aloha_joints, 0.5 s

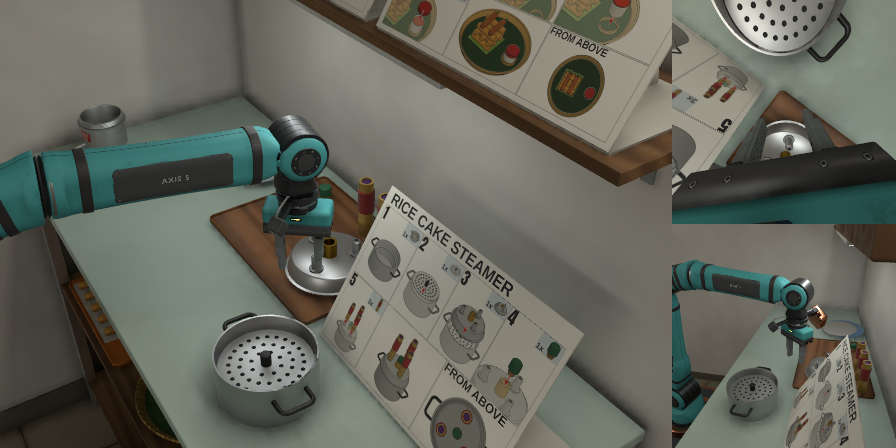R joints 20 2 93 0 86 -60, 638 -209 141, -1 0 -100, -64 77 1, 50. Camera -17 -1007 968, 55 59 -59, 73 -68 -1
[0.348, 0.029, 1.616, 0.000, 1.500, -1.044, 0.45]

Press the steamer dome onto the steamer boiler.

[0.206, 0.191, 1.467, 0.007, 1.482, -0.903, 0.45]
